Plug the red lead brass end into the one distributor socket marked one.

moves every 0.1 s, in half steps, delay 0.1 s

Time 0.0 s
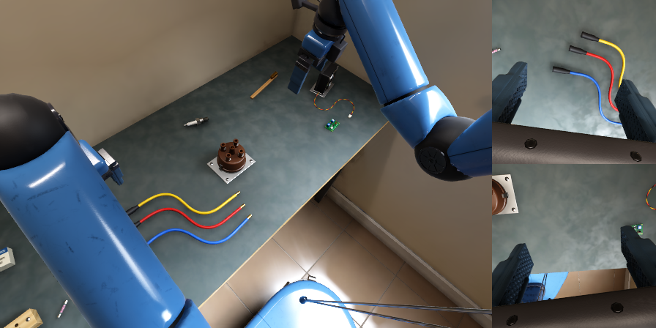C557 R544611384493599511564496577094e584580312 L442610302484597519566496575094e500580233

hold
L504502501501492497500
L509504503504482492500
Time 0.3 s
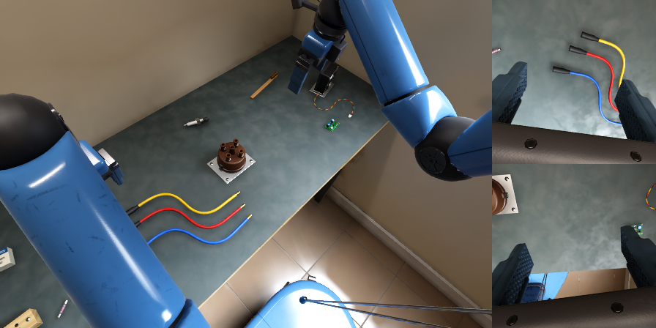C557 R544611384493599511564496577094e584580312 L442610302484597519566496575094e500580233

L519510506508464487500
L530518507512442479496
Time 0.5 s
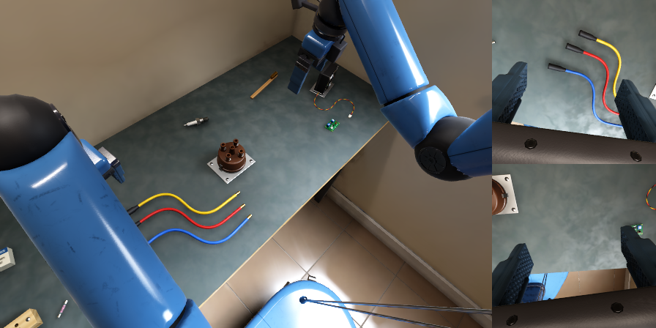C557 R544611384493599511564496577094e584580312 L443611303486597520558492581094e500581233

L537524509514428472500
R502498499 L539524510513422470497
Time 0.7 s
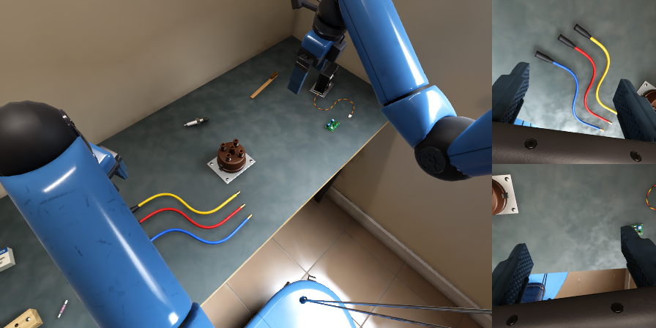C557 R543611384493599511564496577094e584580312 L447614304489597522535483592090e502581233

L540522512513422468500
L540524512510422465497
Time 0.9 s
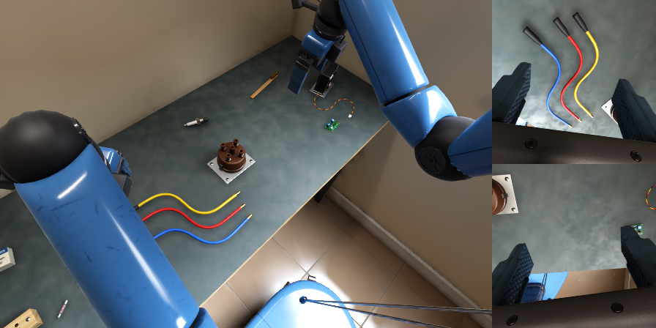C557 R544610384493599511564496577094e584580312 L452617305495597525495475597087e504582231

L539524510507420464500
L540524512505420465497
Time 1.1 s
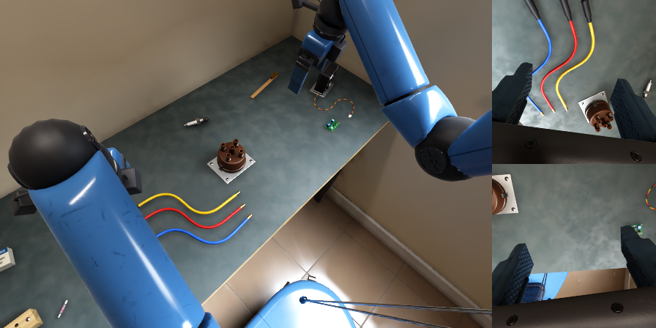C557 R544610384493599511564496577094e584580312 L456619306499596526471475592084e504582230

L542524512503422465500
L541524510501422464496
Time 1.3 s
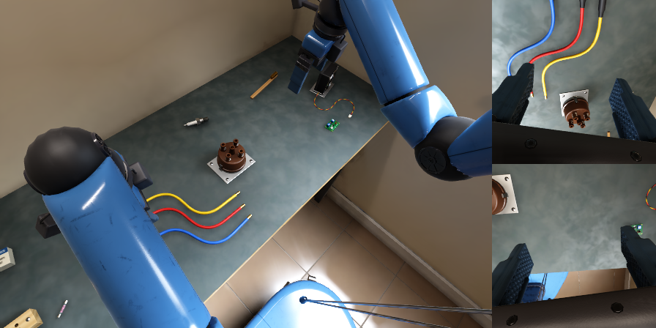C557 R544610384493599511564496577094e584580312 L460622308504596529442479578081e505583229

L539522510500422462500
L540522512498422461496
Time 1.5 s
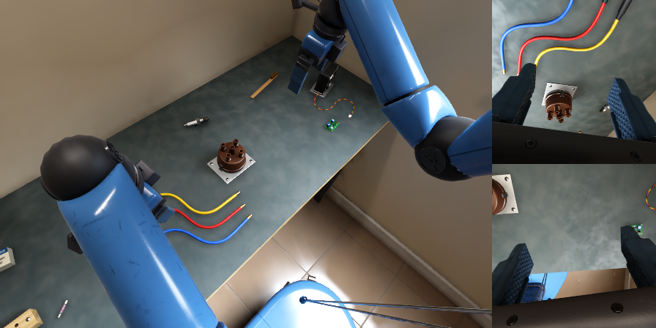C557 R544610384493599511564496577094e584580312 L465625309508595530419489557077e507583228

L539524510495424459500
L539524510493424460497
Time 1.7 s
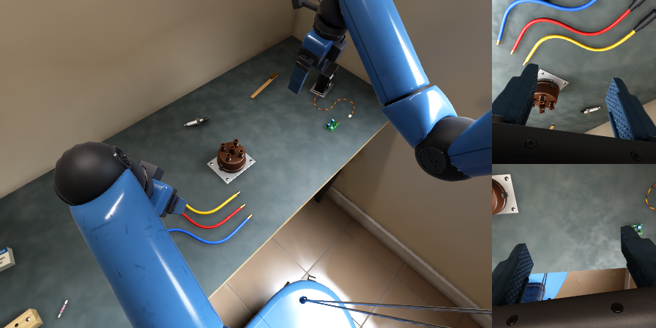C557 R544610384493599511564496577094e584580312 L470628311514593533403506523073e508584227

L539522510491424459500
L540522512490424457497
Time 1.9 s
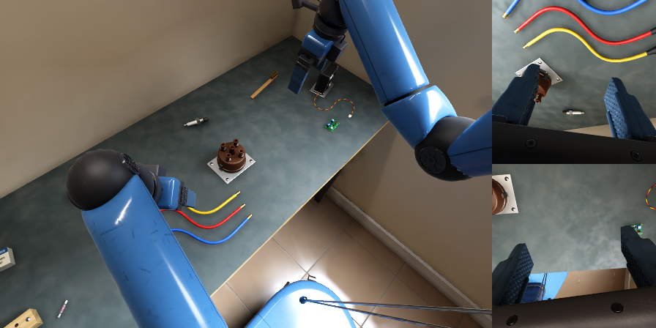C557 R544610384493599511564496577094e584580312 L473630312517592534402518501070e509584227

L540522512488426458500
L539522510486428456497
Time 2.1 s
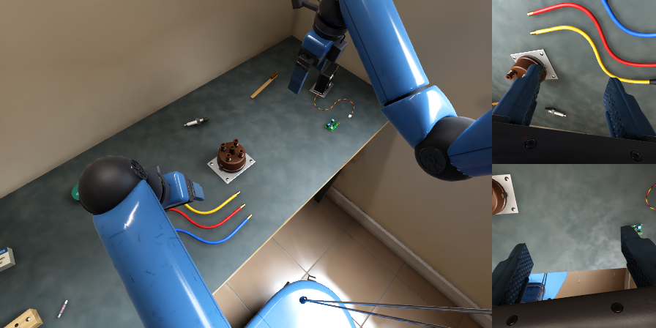C557 R544610384493599511564496577094e584580312 L478632313522590537410533473067e510584226

L539522510483428455500
L539524510481428456500
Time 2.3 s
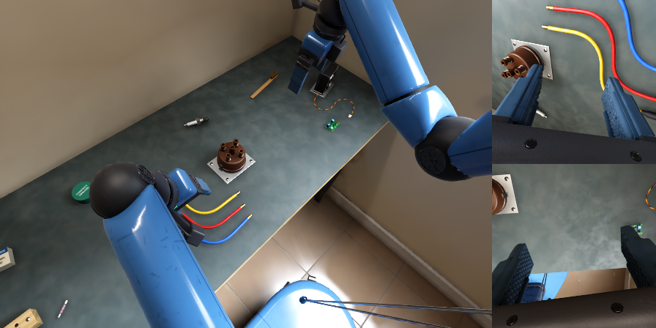C557 R544610384493599511564496577094e584580312 L483636315528588539434547442064e511584225

L539522510479430454500
L539522510477430455496
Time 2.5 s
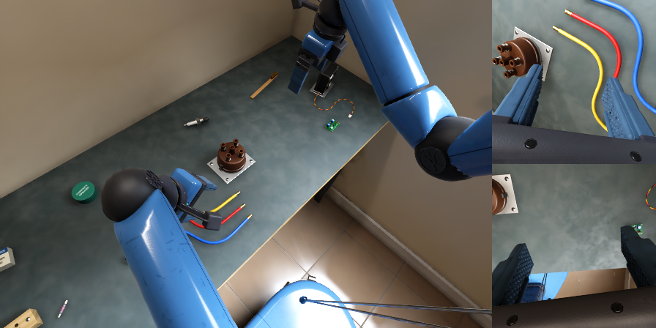C557 R544610384493599511564496577094e584580312 L488638316533586540461551423064e511584225

L540522512476430453500
L541520510474432452500
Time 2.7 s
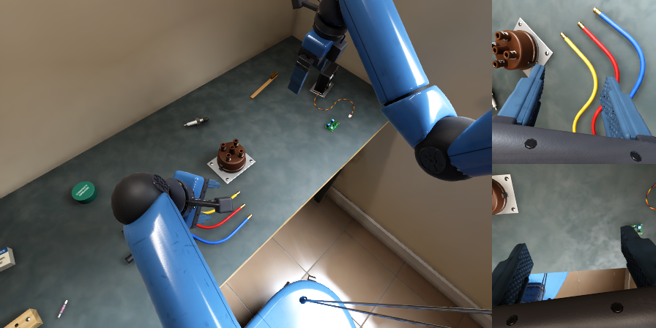C557 R544610384493599511564496577094e584580312 L492641318537583542492547412060e512585225

L539520510472436452500
L537522511472436452500
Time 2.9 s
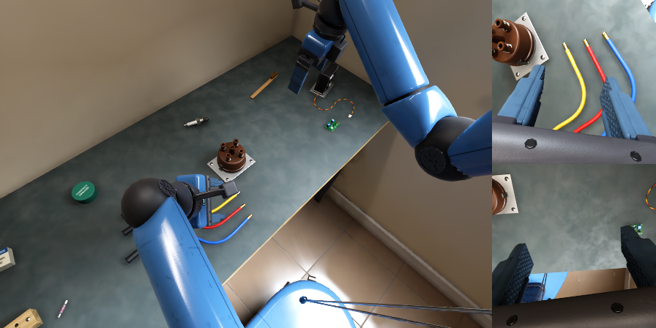C557 R544610384493599511564496577094e584580312 L497643319542580543523536410060e512585225

L535520510471440455500
L532518508472448459500
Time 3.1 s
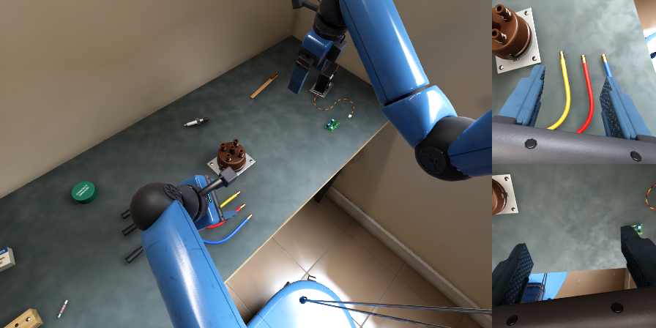C557 R544610384493599511564496577094e584580312 L501646320546577544549520415060e512585226

L525512506479460469500
L516508503487476481500
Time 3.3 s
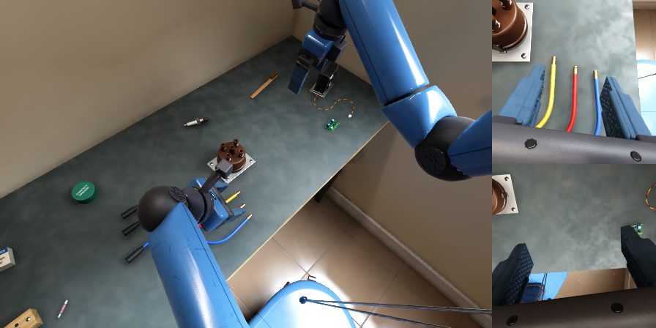C557 R544610384493599511564496577094e584580312 L503647321548576545561508421060e512584226

L509504501492488490500
hold
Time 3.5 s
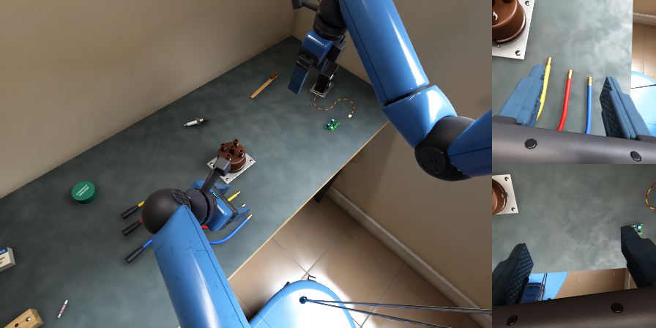C557 R544610384493599511564496577094e584580312 L504648321549574545567501426060e512584226

hold
L500502500500500500470
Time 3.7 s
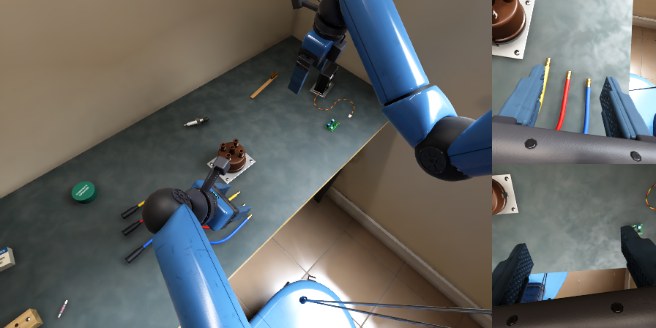C557 R544610384493599511564496577094e584580312 L505648321549574545568500427060e512584226

L503510501
L504518505
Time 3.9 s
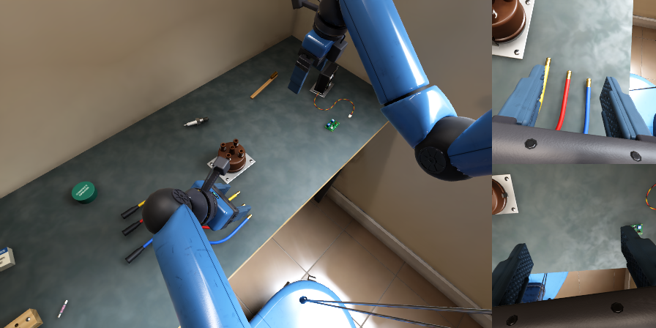C557 R544610384493599511564496577094e584580312 L505649321549574545568500427059e512584227

L504530507
L504540505500502500500
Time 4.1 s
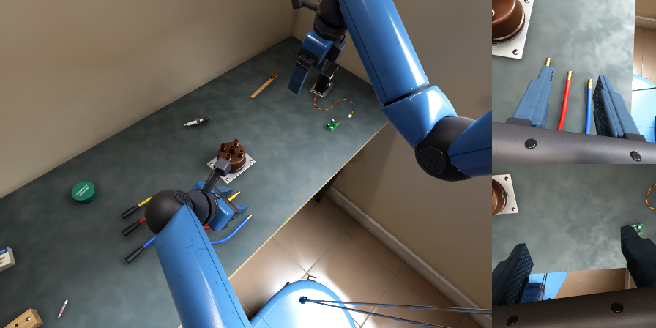C557 R544610384493599511564496577094e584580312 L505652322549574545568500427030e511584228

L501544504
L501544502
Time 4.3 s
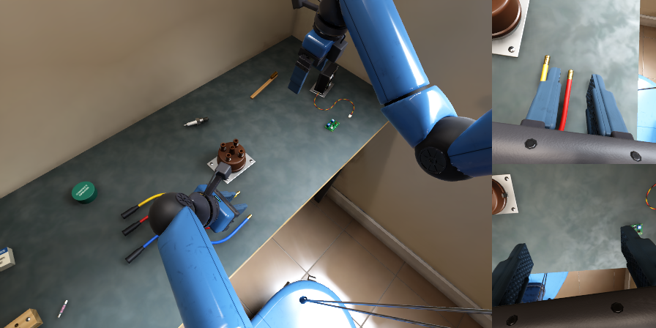C557 R544610384493599511564496577094e584580312 L506657323550574545567500426030e510583231

L500542500
L500536500
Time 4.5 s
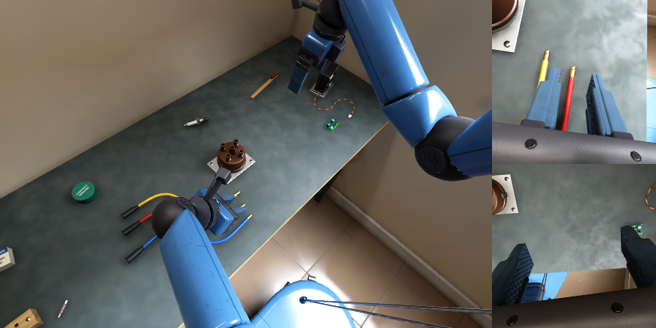C557 R544610385493599511564496577094e584580312 L506662323550574545567500426030e509582233

L500530500
L500524500
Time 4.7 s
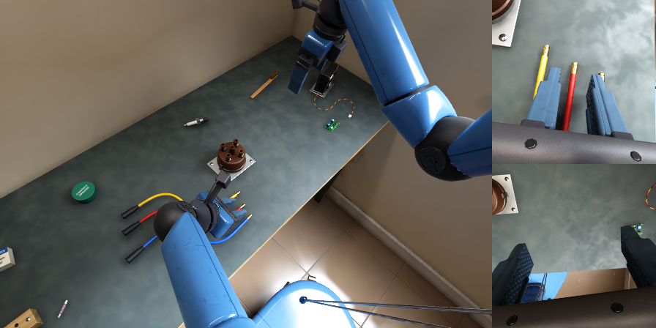C557 R544610384493599511564496577094e584580312 L506665323550574545567500426030e508582234

L500516500
L500508500
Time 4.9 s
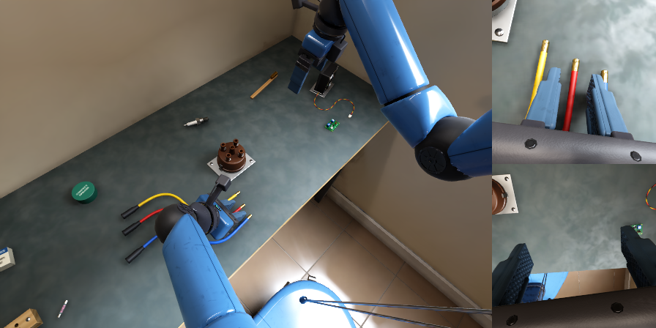C557 R544610384493599511564496577094e584580312 L506667323550574545567500426029e507581236

L500508500500500500470
hold
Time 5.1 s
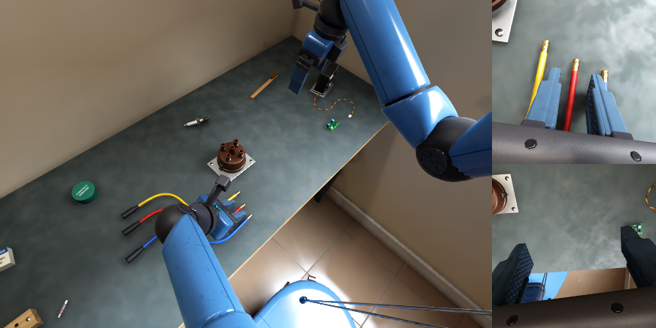C557 R544610384493599511564496577094e584580312 L506667323550574545567500426030e507581237

hold
hold
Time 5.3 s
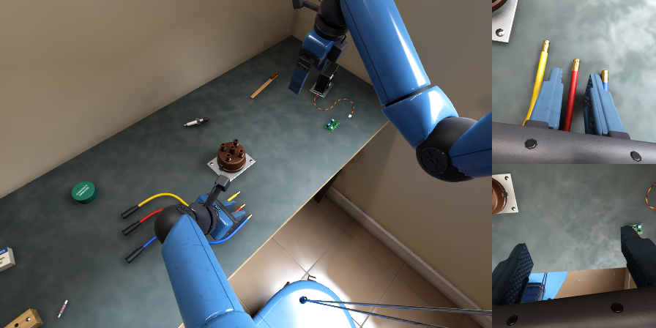C557 R544610384493599511564496577094e584580312 L505667323550574545567500426012e507581237

L502510499
hold
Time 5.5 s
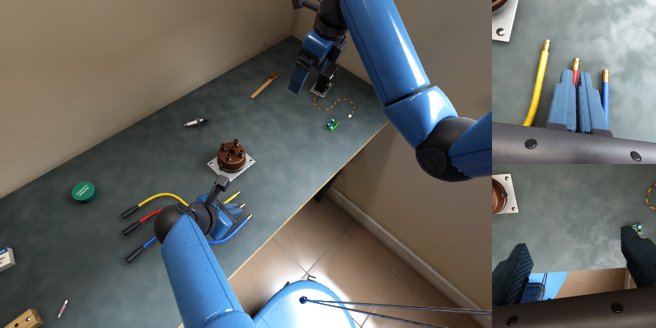C557 R544610384493599511564496577094e584580312 L505667323550574545567500426006e507581237

hold
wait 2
L504498499499500503500
